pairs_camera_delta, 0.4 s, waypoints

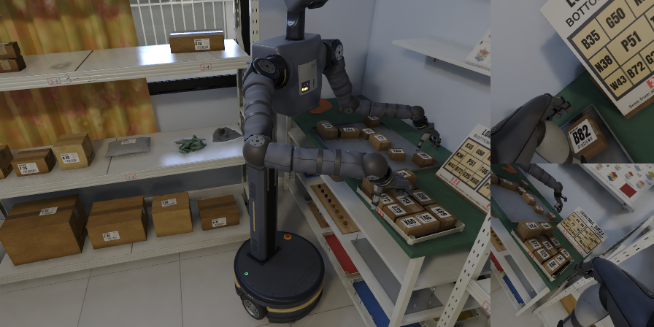R 443 111 1023, 15 80 58, 82 -43 38, 96, tips 15 -12 123, 21 106 124, 4 106 125, -13 107 122, -28 104 102. L 933 -80 1668, 3 85 52, -99 11 -13, 85, tips 15 3 124, 21 -97 125, 4 -97 125, -12 -97 122, -27 -95 107. Base. Camera 940, -4 -85 -52

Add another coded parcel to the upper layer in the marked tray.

R: position x=+0 y=+0 z=+0 rotation rx=-0.1 ry=+0.1 rz=+0.1 thumb thumb_x=+0 thumb_y=+0 thumb_z=+0 index index_x=+0 index_y=+0 index_z=+0 ring ring_x=+0 ring_y=+0 ring_z=+0 little little_x=+0 little_y=+0 little_z=+0 | L: position x=+6 y=-1 z=+7 rotation rx=+0.4 ry=-1.6 rz=-1.3 grip=+1 thumb thumb_x=+0 thumb_y=+0 thumb_z=+0 index index_x=+0 index_y=+0 index_z=+0 middle middle_x=+0 middle_y=+0 middle_z=+0 ring ring_x=+0 ring_y=+0 ring_z=+0 little little_x=-1 little_y=-3 little_z=-1
